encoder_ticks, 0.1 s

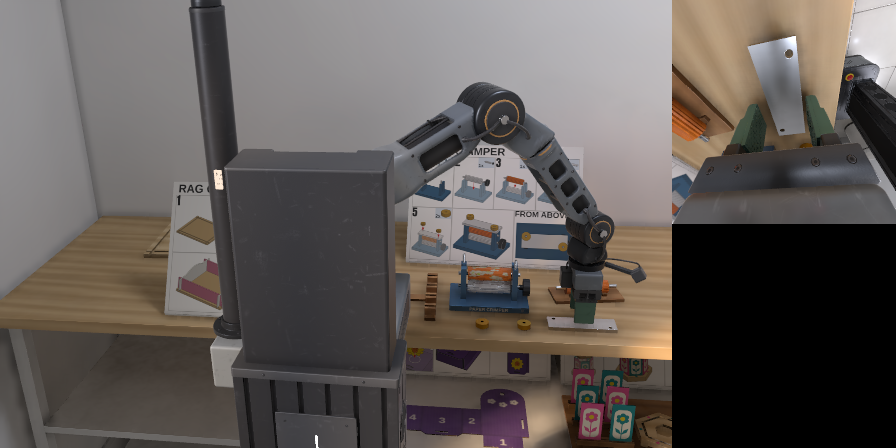R joints 62 55 89 0 36 -154, 293 -447 38, 0 0 -100, -100 -2 0, 51. Torso joints 563. Base. Camera -1130 -235 799, 91 19 -37, 19 -98 -4
2759,2674,3060,2048,2457,299,51,563,0,0,2048

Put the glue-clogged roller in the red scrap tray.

2740,2592,3111,2048,2490,317,48,563,0,0,2048
